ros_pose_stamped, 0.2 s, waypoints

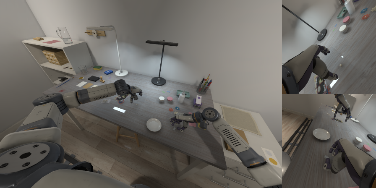R 509 -46 14, -29 21 -93, 30 94 12, 12, tips 18 28 107, 17 66 108, 6 44 74, -10 40 66, -21 39 59. L 606 279 75, 16 9 -98, -93 34 -12, 85, tips 16 4 124, 24 -97 126, 6 -97 125, -10 -40 66, -22 -39 60. Base. Camera 127 33 585, 69 30 -66, 39 -92 0
right_pose: {position: {x: 0.5094, y: -0.0461, z: 0.0141}, orientation: {x: -0.142, y: -0.973, z: -0.085, w: 0.160}}
right_gripper: {position: 0.0116}
right_thumb: {thumb_x: 0.0176, thumb_y: 0.0280, thumb_z: 0.1066}
right_index: {index_x: 0.0173, index_y: 0.0658, index_z: 0.1080}
right_middle: {middle_x: 0.0064, middle_y: 0.0436, middle_z: 0.0740}
right_ring: {ring_x: -0.0103, ring_y: 0.0405, ring_z: 0.0661}
right_little: {little_x: -0.0215, little_y: 0.0387, little_z: 0.0594}
left_pose: {position: {x: 0.6062, y: 0.2790, z: 0.0752}, orientation: {x: -0.576, y: 0.812, z: -0.007, w: 0.092}}
left_gripper: {position: 0.0852}
left_thumb: {thumb_x: 0.0155, thumb_y: 0.0035, thumb_z: 0.1242}
left_index: {index_x: 0.0236, index_y: -0.0968, index_z: 0.1256}
left_middle: {middle_x: 0.0063, middle_y: -0.0966, middle_z: 0.1253}
left_ring: {ring_x: -0.0098, ring_y: -0.0399, ring_z: 0.0657}
left_little: {little_x: -0.0217, little_y: -0.0387, little_z: 0.0595}
base: {forward: 0.0000, left: 0.0000, turn_left: 0.000}

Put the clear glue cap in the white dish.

right_pose: {position: {x: 0.5099, y: -0.0449, z: 0.0101}, orientation: {x: -0.134, y: -0.974, z: -0.084, w: 0.161}}
right_gripper: {position: 0.0114}
right_thumb: {thumb_x: 0.0175, thumb_y: 0.0283, thumb_z: 0.1066}
right_index: {index_x: 0.0172, index_y: 0.0655, index_z: 0.1079}
right_middle: {middle_x: 0.0064, middle_y: 0.0438, middle_z: 0.0735}
right_ring: {ring_x: -0.0103, ring_y: 0.0401, ring_z: 0.0658}
right_little: {little_x: -0.0207, little_y: 0.0388, little_z: 0.0587}
left_pose: {position: {x: 0.6060, y: 0.2789, z: 0.0754}, orientation: {x: -0.576, y: 0.812, z: -0.007, w: 0.092}}
left_gripper: {position: 0.0853}
left_thumb: {thumb_x: 0.0155, thumb_y: 0.0036, thumb_z: 0.1242}
left_index: {index_x: 0.0240, index_y: -0.0974, index_z: 0.1250}
left_middle: {middle_x: 0.0061, middle_y: -0.0966, middle_z: 0.1250}
left_little: {little_x: -0.0215, little_y: -0.0387, little_z: 0.0596}
